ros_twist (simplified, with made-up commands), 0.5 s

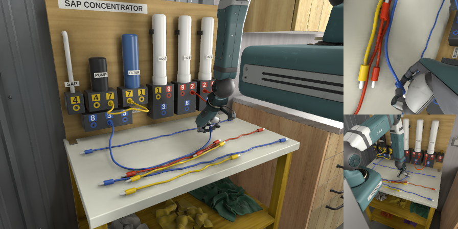R 544 -116 39, 24 -64 -73, 59 69 -42, 2, tips 18 35 106, 18 58 108, 6 45 63. Camera -136 478 404, 82 -48 -32, -51 -86 1

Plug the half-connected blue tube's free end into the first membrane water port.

twist: {linear: {x: 0.026, y: 0.154, z: -0.006}, angular: {x: -0.17, y: 0.17, z: 0.64}}
gripper: {position: 0.000}
thumb: {thumb_x: 0.000, thumb_y: 0.000, thumb_z: 0.000}
index: {index_x: 0.000, index_y: 0.000, index_z: 0.000}
middle: {middle_x: 0.000, middle_y: 0.000, middle_z: 0.000}
